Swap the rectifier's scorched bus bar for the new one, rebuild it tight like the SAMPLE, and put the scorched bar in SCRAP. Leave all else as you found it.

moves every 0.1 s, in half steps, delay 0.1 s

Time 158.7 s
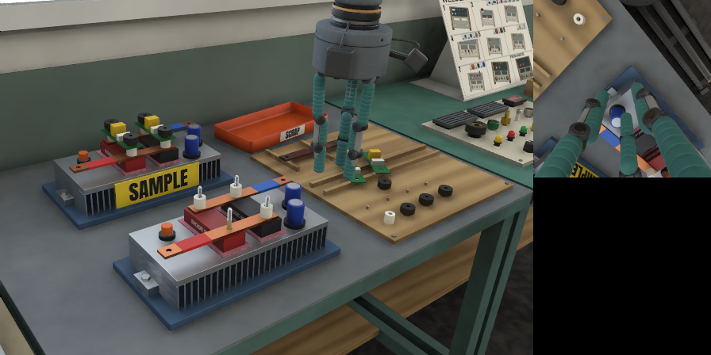C527 R532592439499600500563500422036e561474412

R583546553e518512551
R581552552
R576558545
R560556539
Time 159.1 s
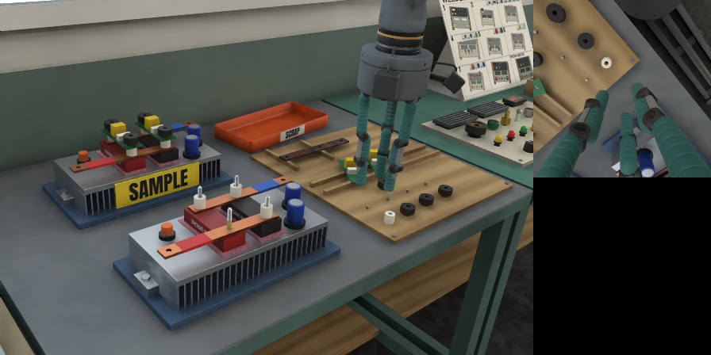C527 R550603450500600499563500422036e565477424

R538550526
R520534512
R507516502
hold
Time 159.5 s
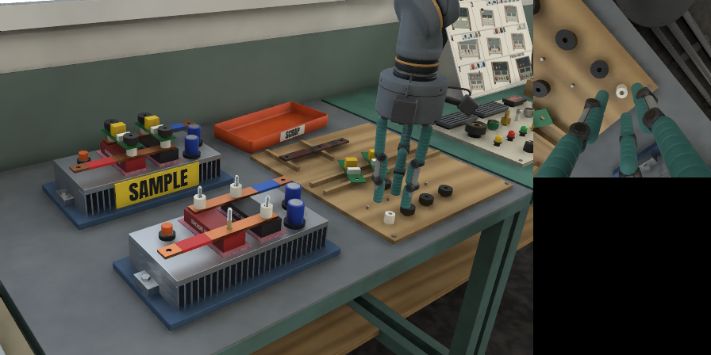C527 R558612455500600499563500422036e566483436

hold
hold
R498522501500500500495
R498542501
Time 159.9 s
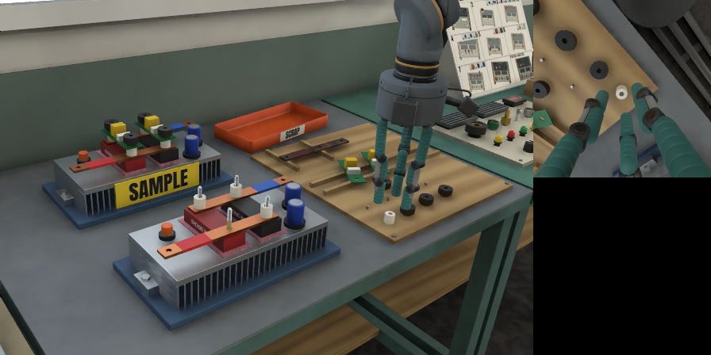C527 R557612455500600500563500422036e566483436

R500542500
R500530500
R500516500
R500504500
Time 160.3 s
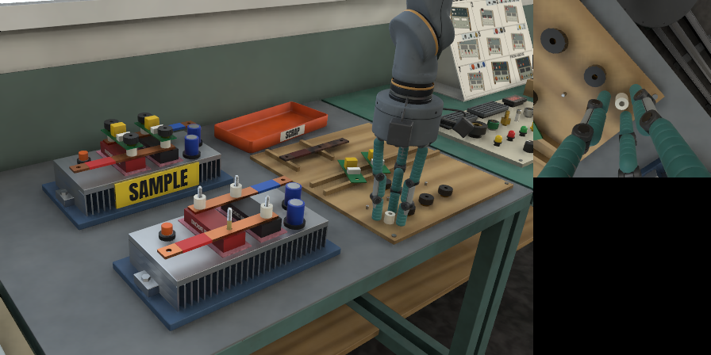C527 R557621455500600500563499422031e564489442

hold
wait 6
R501500497500500500483
hold
R500500500
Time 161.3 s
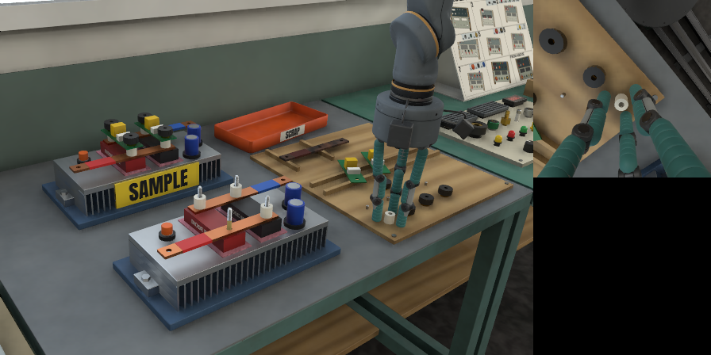C527 R557621454500600500563500422031e563490442

hold
hold
hold
hold
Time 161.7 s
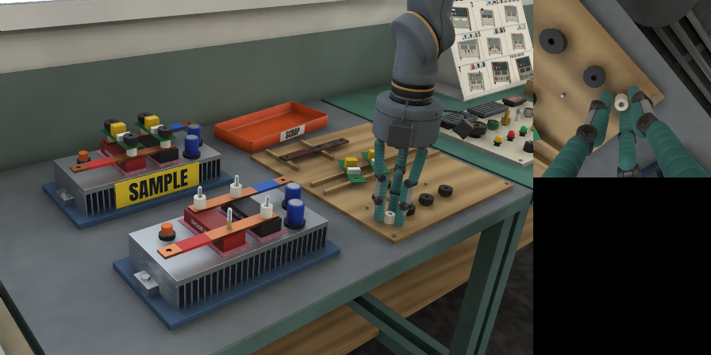C527 R557621455500600500563500422021e563490442

hold
R500482500
R500450500
R491424493
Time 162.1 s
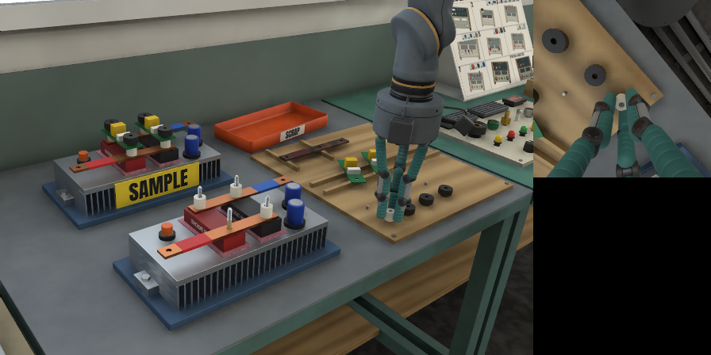C527 R557618455500600500563500422016e564488441

R474414482500500500496
R453418469
R433432456
R421446447
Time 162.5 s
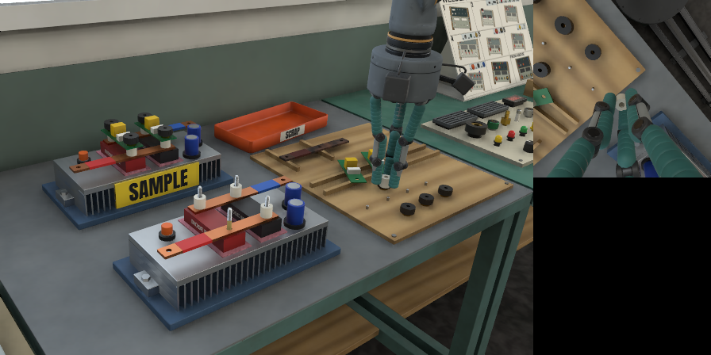C527 R550600450500600501563500422016e567477426

R415456443
R410462441
R409470439
R409474439
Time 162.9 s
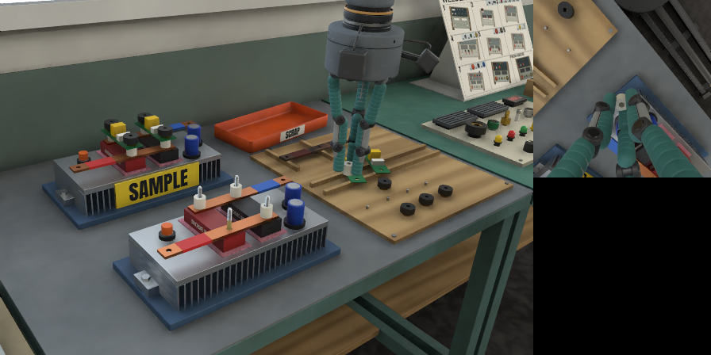C527 R532591438501600501563500422016e563474412

R409478437
R409482437
R407488438
R408492442
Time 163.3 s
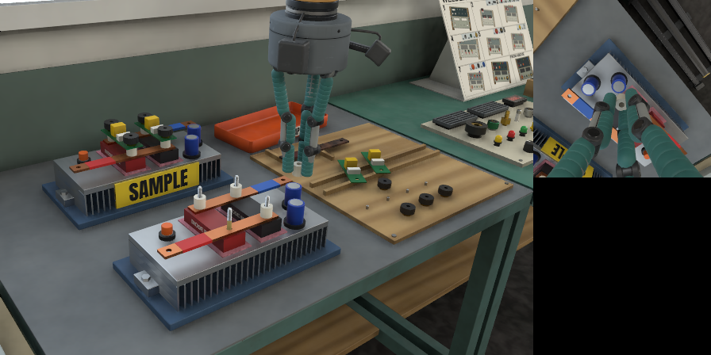C527 R512586425501600500563500422016e555476404

R411498443
R424506448
R444514462
R469514480
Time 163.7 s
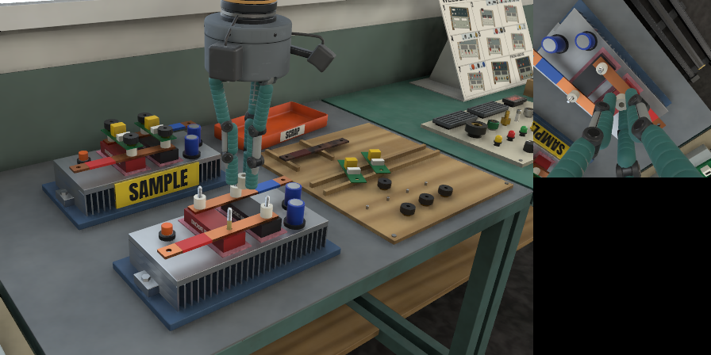C527 R495586414501600500563500422016e544483399

R489508494
hold
hold
R500500500
